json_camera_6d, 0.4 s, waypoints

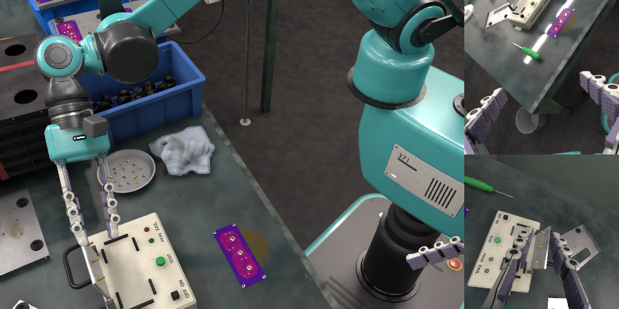R -202 111 707, 21 98 1, -89 19 -42, 31. L 255 201 679, -75 39 53, 29 -52 80, 116. Camera 1568, 1 -68 -74
{"right": {"position": [-0.202, 0.111, 0.707], "rotation": [0.410, -0.080, -0.909, -0.888, 0.192, -0.418], "gripper": 0.031}, "left": {"position": [0.255, 0.201, 0.679], "rotation": [-0.592, -0.757, -0.277, 0.291, -0.522, 0.802], "gripper": 0.116}}

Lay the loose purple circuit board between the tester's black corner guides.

{"right": {"position": [-0.093, 0.110, 0.761], "rotation": [0.345, -0.085, -0.935, -0.898, 0.259, -0.355], "gripper": 0.046}, "left": {"position": [0.255, 0.201, 0.679], "rotation": [-0.592, -0.757, -0.278, 0.291, -0.522, 0.802], "gripper": 0.116}}
